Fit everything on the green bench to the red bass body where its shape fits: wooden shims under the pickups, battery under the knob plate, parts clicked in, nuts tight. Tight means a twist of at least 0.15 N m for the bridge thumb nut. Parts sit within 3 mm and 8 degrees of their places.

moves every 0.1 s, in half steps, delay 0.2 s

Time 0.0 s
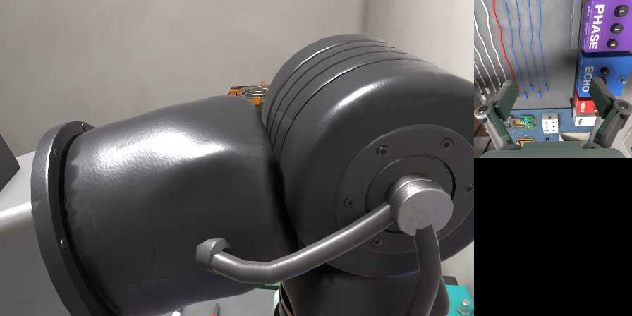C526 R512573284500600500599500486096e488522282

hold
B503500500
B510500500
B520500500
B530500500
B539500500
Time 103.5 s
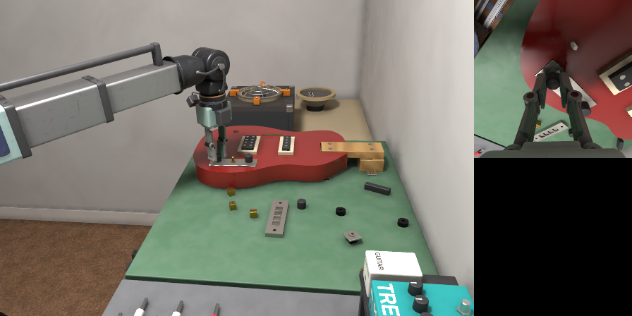C526 R482612488500600500575500566018e463557472

hold
hold
hold
R500516500
R500508500
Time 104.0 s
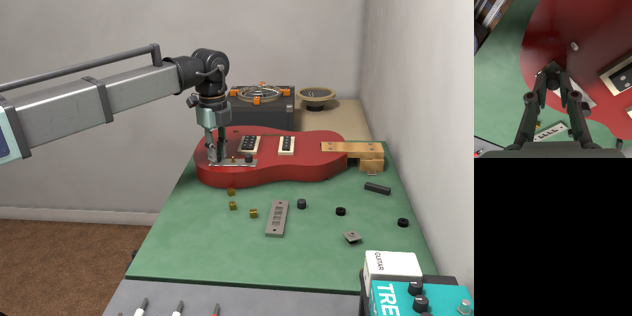C526 R482613488501600500575499567018e462557472

R500502500
R500496500
hold
hold
hold
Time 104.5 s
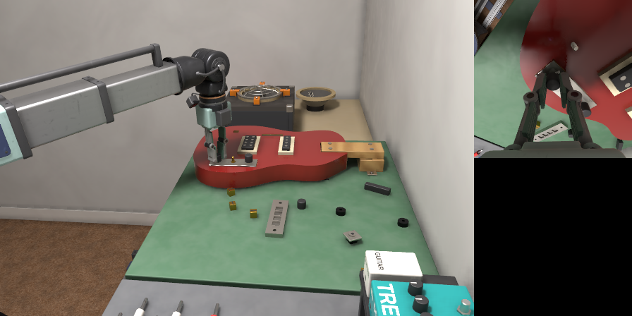C526 R482613488500600500575500567018e462557472

hold
R500498500500502500510
hold
hold
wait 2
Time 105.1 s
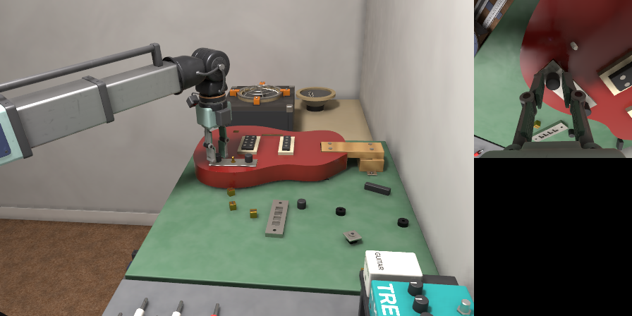C526 R482612488500600500575500566028e462557471

R500490500
R501478498
R510466493
R521462483500498500503
R547466467500496500500
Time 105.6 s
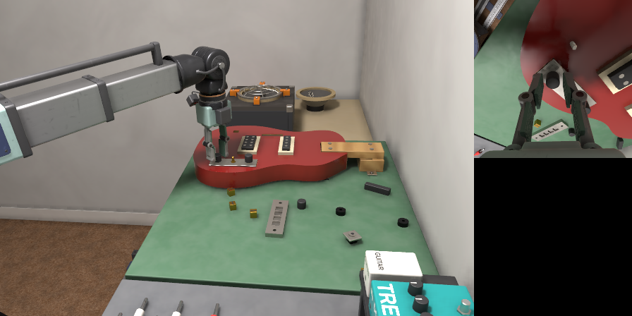C526 R482610488500600500575500566028e463554471

R571474447500492500500
R594488431500490500500
R606500419500488500500
R612508416500488500500
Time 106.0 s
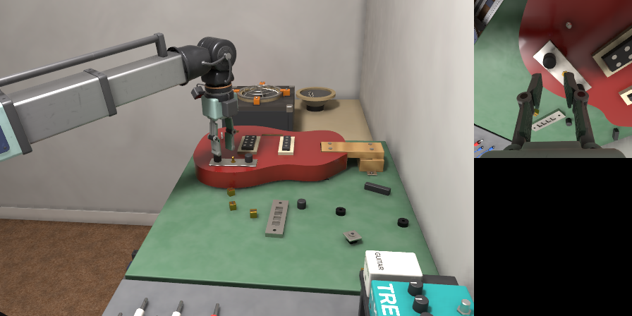C526 R489605482500600500574500568031e471550466

R613514414500488500500
R612520416500488500500
R611526417500488500500
R608532420498488499500
